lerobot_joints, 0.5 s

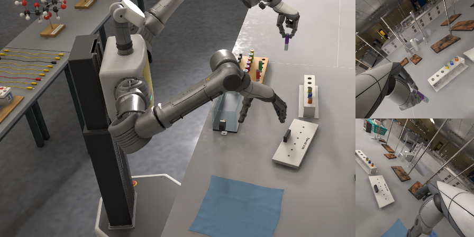R joints 100 107 -72 90 -76 79 -172, 521 -499 303, 0 0 -100, 100 0 0, 104, tips 9 -10 133, 25 112 135, 7 113 135, -11 113 131. L joints 118 57 -100 95 96 -54 46, 736 131 236, -1 0 -100, -95 30 1, 2, tips 16 -37 134, 17 -63 135, 7 -48 69, -11 -46 60. Torso joints 641. Base. Camera 331 -1611 1184, -5 79 -61, 100 -1 -9
{"right_j1.pos": 99.5, "right_j2.pos": 106.8, "right_j3.pos": -72.2, "right_j4.pos": 89.8, "right_j5.pos": -76.3, "right_j6.pos": 79.3, "right_j7.pos": -172.0, "right_grip.pos": 100, "right_thumb_x.pos": 8.8, "right_thumb_y.pos": -10.0, "right_thumb_z.pos": 133.1, "right_index_x.pos": 24.9, "right_index_y.pos": 112.3, "right_index_z.pos": 134.9, "right_middle_x.pos": 6.5, "right_middle_y.pos": 112.7, "right_middle_z.pos": 135.3, "right_ring_x.pos": -11.4, "right_ring_y.pos": 113.1, "right_ring_z.pos": 131.3, "left_j1.pos": 118.1, "left_j2.pos": 57.0, "left_j3.pos": -100.2, "left_j4.pos": 94.5, "left_j5.pos": 96.2, "left_j6.pos": -54.3, "left_j7.pos": 46.4, "left_grip.pos": 2, "left_thumb_x.pos": 16.3, "left_thumb_y.pos": -37.0, "left_thumb_z.pos": 134.0, "left_index_x.pos": 17.5, "left_index_y.pos": -63.4, "left_index_z.pos": 135.4, "left_middle_x.pos": 6.8, "left_middle_y.pos": -48.0, "left_middle_z.pos": 68.5, "left_ring_x.pos": -11.0, "left_ring_y.pos": -45.8, "left_ring_z.pos": 60.4, "t1.pos": 641.3, "forward.pos": 0.0, "left.pos": 0.0, "turn_left.pos": 0.0}

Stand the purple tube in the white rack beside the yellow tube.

{"right_j1.pos": 99.5, "right_j2.pos": 106.9, "right_j3.pos": -72.2, "right_j4.pos": 90.0, "right_j5.pos": -76.3, "right_j6.pos": 79.2, "right_j7.pos": -171.9, "right_grip.pos": 100, "right_thumb_x.pos": 8.8, "right_thumb_y.pos": -9.9, "right_thumb_z.pos": 133.1, "right_index_x.pos": 24.9, "right_index_y.pos": 112.2, "right_index_z.pos": 134.9, "right_middle_x.pos": 6.5, "right_middle_y.pos": 112.7, "right_middle_z.pos": 135.4, "right_ring_x.pos": -11.4, "right_ring_y.pos": 113.0, "right_ring_z.pos": 131.4, "left_j1.pos": 116.1, "left_j2.pos": 38.3, "left_j3.pos": -98.9, "left_j4.pos": 76.0, "left_j5.pos": 96.9, "left_j6.pos": -54.4, "left_j7.pos": 47.0, "left_grip.pos": 0, "left_thumb_x.pos": 17.3, "left_thumb_y.pos": -50.0, "left_thumb_z.pos": 130.0, "left_index_x.pos": 19.5, "left_index_y.pos": -49.5, "left_index_z.pos": 130.4, "left_middle_x.pos": 6.8, "left_middle_y.pos": -48.4, "left_middle_z.pos": 67.9, "left_ring_x.pos": -11.0, "left_ring_y.pos": -45.7, "left_ring_z.pos": 60.3, "t1.pos": 642.1, "forward.pos": 0.0, "left.pos": -0.1, "turn_left.pos": 0.0}
